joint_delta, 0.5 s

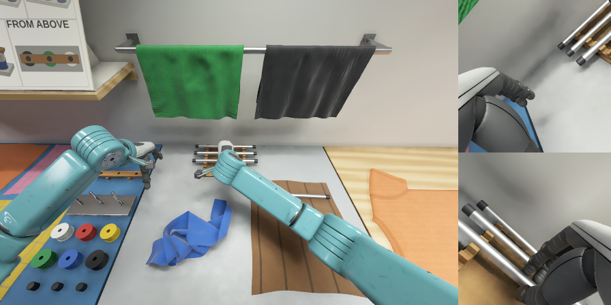R joints 52 0 -56 77 -14 -68 60, 636 17 794, 34 0 -94, 94 0 34, 15, tips 15 32 125, 21 61 127, 3 61 125. L joints 44 41 -33 116 31 -88 41, 539 241 853, 0 0 -100, -100 0 0, 96, tips 15 12 123, 21 -106 124, 4 -106 125. Torso joints 232. Base. Head 0 45. Camera 181 0 1289, 71 0 -71, 0 -100 0

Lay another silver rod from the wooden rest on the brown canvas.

R500500500497499503501504t500498500i500502498m500502500 B500500500 E500500
